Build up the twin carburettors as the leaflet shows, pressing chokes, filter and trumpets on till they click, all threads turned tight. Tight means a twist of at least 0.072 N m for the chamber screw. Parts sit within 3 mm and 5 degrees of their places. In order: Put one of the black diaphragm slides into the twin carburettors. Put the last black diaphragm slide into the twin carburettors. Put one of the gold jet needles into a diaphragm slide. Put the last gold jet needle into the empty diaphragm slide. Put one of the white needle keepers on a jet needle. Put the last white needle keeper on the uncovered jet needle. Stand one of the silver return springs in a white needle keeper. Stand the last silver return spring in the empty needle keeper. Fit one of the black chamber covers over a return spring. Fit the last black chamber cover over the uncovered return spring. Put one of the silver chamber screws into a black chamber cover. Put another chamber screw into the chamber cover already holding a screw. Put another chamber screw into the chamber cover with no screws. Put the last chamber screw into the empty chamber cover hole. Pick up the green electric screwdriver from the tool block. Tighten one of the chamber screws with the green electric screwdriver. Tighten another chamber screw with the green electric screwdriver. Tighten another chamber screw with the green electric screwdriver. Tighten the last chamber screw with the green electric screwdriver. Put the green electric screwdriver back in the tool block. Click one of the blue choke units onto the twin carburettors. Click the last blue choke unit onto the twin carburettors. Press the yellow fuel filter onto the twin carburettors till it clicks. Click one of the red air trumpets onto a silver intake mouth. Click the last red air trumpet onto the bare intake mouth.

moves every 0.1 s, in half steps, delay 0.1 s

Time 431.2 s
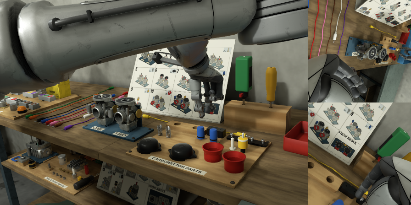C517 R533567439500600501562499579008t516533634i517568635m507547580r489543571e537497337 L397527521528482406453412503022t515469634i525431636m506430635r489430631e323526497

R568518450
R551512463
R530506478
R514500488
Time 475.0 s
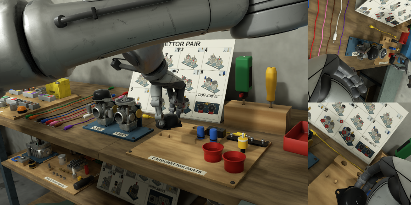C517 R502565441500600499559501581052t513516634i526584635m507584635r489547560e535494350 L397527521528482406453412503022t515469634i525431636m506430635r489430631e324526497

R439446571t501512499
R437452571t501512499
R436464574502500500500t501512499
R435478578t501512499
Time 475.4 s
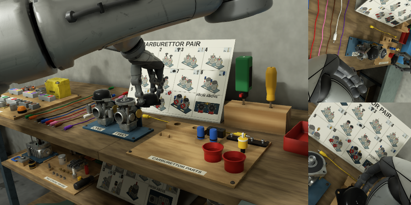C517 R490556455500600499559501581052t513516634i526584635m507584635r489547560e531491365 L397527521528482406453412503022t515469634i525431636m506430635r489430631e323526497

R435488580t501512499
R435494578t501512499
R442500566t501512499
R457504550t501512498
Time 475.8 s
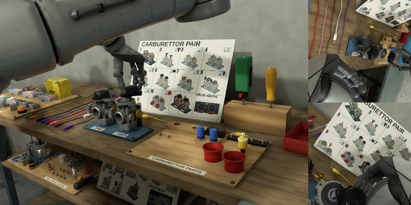C517 R476554473500600499559501581052t513516634i526584635m507584635r489547560e521490385 L397527521528482406453412503022t515469634i525431636m506430635r489430631e323526497

R476504529
R492502508
R500500498
hold
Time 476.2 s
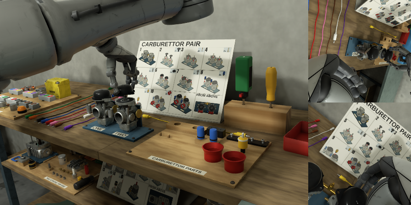C517 R472555479500600499559500581052t513516634i526584635m507584635r489547560e515491394 L397527521528482406453412503022t515469634i525431636m506430635r489430631e323526497

hold
R499504496497500497500
R499510496494502493500
R500516498
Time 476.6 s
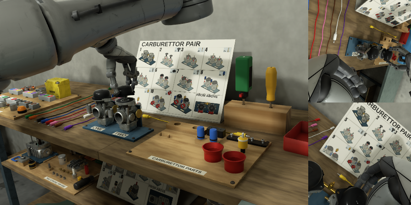C517 R472556478502600497559501581052t513516634i526584635m507584635r489547560e514491395 L397527521528482406453412503022t515469634i525431636m506430635r489430631e323526497

R501520498497500497500
R501520496
R501516496
R499508496
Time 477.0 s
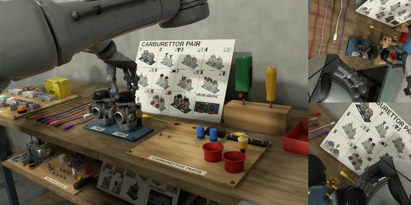C517 R472560478504600496559501580052t513516634i526584635m507584635r489547560e514493396 L397527521528482406453412503022t515469634i525431636m506430635r489430631e323526497

hold
hold
hold
R501500498t501506500i499497500m500497500
Rt500499500i500499500m500499500
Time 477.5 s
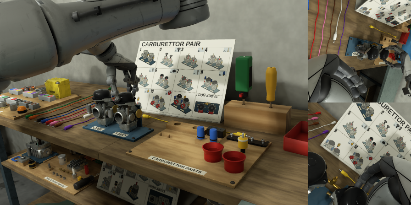C517 R472561478504600496559501581052t513516634i526584635m507584635r489547560e514494396 L397527521528482406453412503022t515469634i525431636m506430635r489430631e323526497

Ri500501500m500501500
hold
R499500496t500499500i500501500m500501500
Ri500502500m500502500
Rt499495500i500505500m500506500
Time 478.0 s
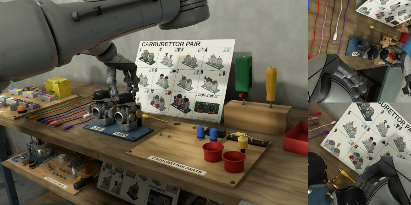C517 R472561478504600496559501581056t512513634i526586635m507585635r489547560e514494396 L397527521528482406453412503022t515469634i525431636m506430635r489430631e323526497

Rt499495500i500507500m500510500r500498505
Rm500510500r500497507
Rt500499500i499503500m500504500r500497507
R500494498m500499500r500499506
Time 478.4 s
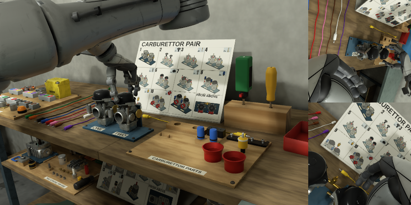C517 R472561478504600496559501581068t512509634i526592635m507595635r489544566e514494396 L397527521528482406453412503022t515469634i525431636m506430635r489430631e323526497

R500482498
R501468496
R501464496r500500501
R501470498
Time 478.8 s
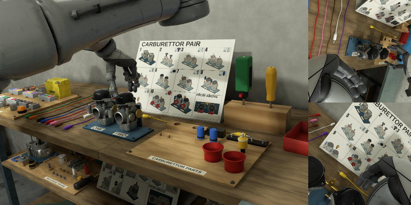C517 R472556478504600496559501580068t512509634i525592635m507593635r489544571e514491396 L397527521528482406453412503022t515469634i525431636m506430635r489430631e323526497

R501482498
R500492498
hold
hold
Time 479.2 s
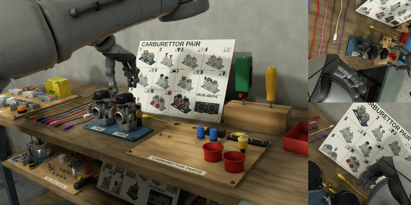C517 R472554478504600496559501581068t512509634i525592635m507593635r489543571e513490396 L397527521528482406453412503022t515469634i525431636m506430635r489430631e323526497

R501498496
Rt500498501i499503501m499494498
Rt499492501i497510501m498477489
Rt497486500i493515500m499462470
Rt498484498i493515498m500463457
Ri494509498m503478459
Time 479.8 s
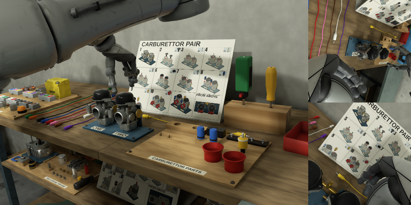C517 R472554478504600496559501581069t510498635i520606636m503560614r489543571e513490396 L397527521528482406453412503022t515469634i525431636m506430635r489430631e323526497

Rt499494499m502493480
Rm500497492
Rm500500496
R503498495t501505501i500499501
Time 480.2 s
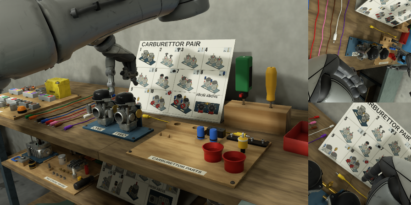C517 R472554478504600496559501581073t509490633i516612634m507547584r489543571e513490396 L397527521528482406453412503022t515469634i525431636m506430635r489430631e323526497

R522498488500504498500t501508501i500495501
R545498481497508497500t502511501i500492501m500500499
R569502471494510493500t502510500i500491500
R588506464493512489500t502510500i500495499
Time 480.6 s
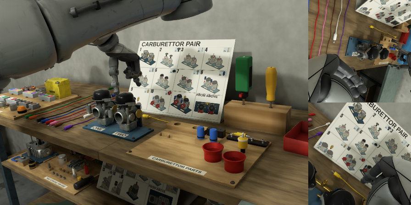C517 R478554476505600494562501578059t510500634i516602637m507547581r489543571e517489391 L397527521528482406453412503022t515469634i525431636m506430635r489430631e323526497

R596512462493514487500t502510500i500497498
R596518462493516487500t502510500i500496499
R596526462491516488500t502511500i500493500
R594532462491516488500t502510500i500490500
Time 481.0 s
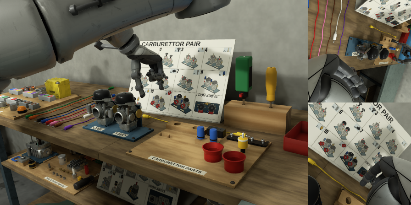C517 R499557468513598488570500571044t512512634i516597635m507547580r489543571e522489383 L397527521528482406453412503022t515469634i525431636m506430635r489430631e323526497

R592538463493516489500t502509500i500489500
R592538463493516489500t501508500i500489500
R592538463493514487500t501507500i500489500
R592540463491514488500t501506500i500489500
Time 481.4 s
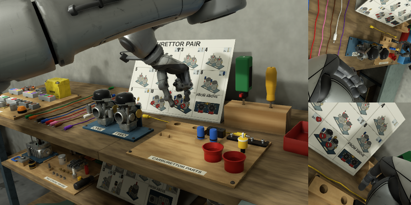C517 R519566460519596480578498562026t514523634i516583636m507547580r489543571e526492377 L397527521528482406453412503022t515469634i525431636m506430635r489430631e323526497

R592538465493516487500t501507500i500489500
R590538465493516487500t501508500i500489500
R585538467493514489500t500504499i500494499
R575532469493512489500t502520494i503479493m500500497r500500498
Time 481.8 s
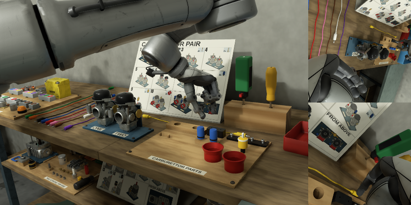C517 R539574452524593471584495553011t515531634i517570636m507547580r489543571e528496374 L397527521528482406453412503022t515469634i525431636m506430635r489430631e323526497

R556524476496508493500t500499500i500498500m499500500r500500501
R534512486499504494500t500499501m500500501r500500501
R514504490499502496500t499501500i500500501m500500501r500500501
R503500495t502524491i504477490m501500497r500500497
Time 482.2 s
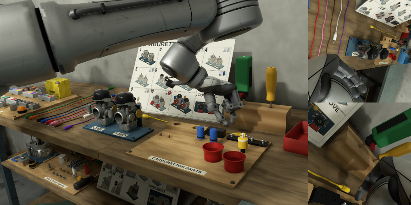C517 R550579448527591467587492549005t516535633i517565635m506547580r489543571e529498373 L397527521528482406453412503022t515469634i525431636m506430635r489430631e323526497

Rt500499501i500502501m501500500r500501500
Ri498510503m500500501r500500501
R500502498
R499518496
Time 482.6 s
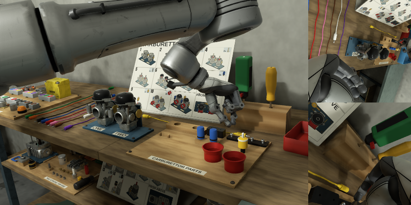C517 R550579448527590467587492549002t516537634i517564635m507547580r489544571e529498373 L397527521528482406453412503022t515469634i525431636m506430635r489430631e323526497

R501536496
R501540498
R500532498
R499516496
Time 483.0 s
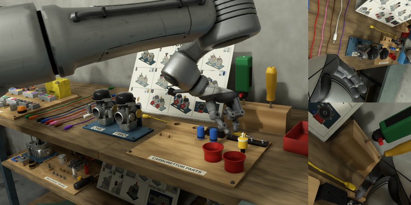C517 R550586448527590467587492549005t516535634i517566635m507547580r489543571e529503374 L397527521528482406453412503022t515469634i525431636m506430635r489430631e323526497

R499504496500500500500
hold
R501500498
Rt500501500i500499500
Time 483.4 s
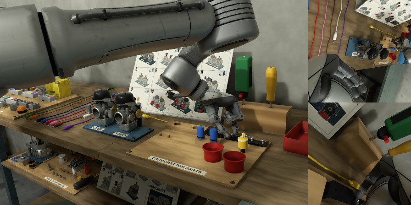C517 R550588448527590467587492549005t516535634i517566635m507547580r489543571e529503374 L397527521528482406453412503022t515469634i525431636m506430635r489430631e323526497

R501496498t501504500i501495500
R500494498
Rt501505500i500495500
Rt501504500i500495500
R501498496t500501499i500498499
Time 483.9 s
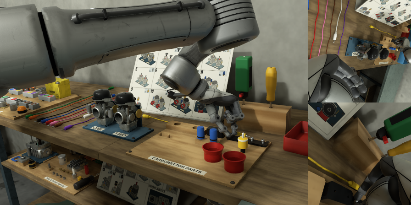C517 R550587448527590467587492549000t517539634i517562636m507547580r489543571e529503374 L397527521528482406453412503022t515469634i525431636m506430635r489430631e323526497

Rt500503499i501496498m500500498r500500498
Rm500500496r500500497
R500498498t501506499i501495499r500500497
Rm500500497r500500497
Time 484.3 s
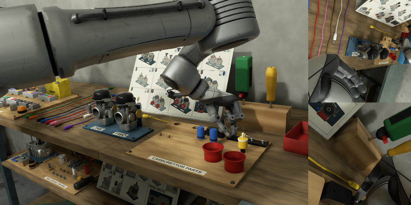C517 R550587448527590467587492549000t517538634i518560635m507547577r489543569e529503374 L397527521528482406453412503022t515469634i525431636m506430635r489430631e323526497

Rt500506499m500500497r500501497
Rt500505499
hold
hold
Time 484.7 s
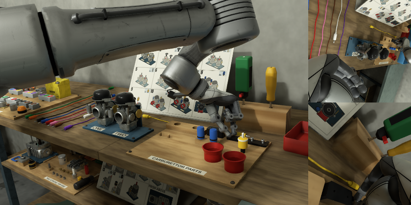C517 R550587448527590467587492549000t517539635i518560636m507547574r489544566e529503374 L397527521528482406453412503022t515469634i525431636m506430635r489430631e323526497

R499478496
R498456499
R483436506500498500500
R465428515500496500500
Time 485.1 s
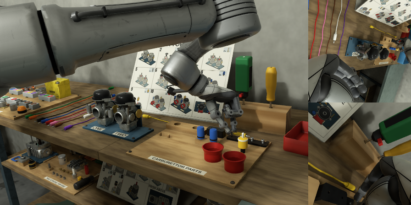C517 R550581448527590467587492549000t517539635i518560636m507547574r489544566e529498373 L397527521528482406453412503022t515469634i525431636m506430635r489430631e323526497

R439436527500494500500
R416450537500492500500
R408458543498490500500
R408460543498488500500
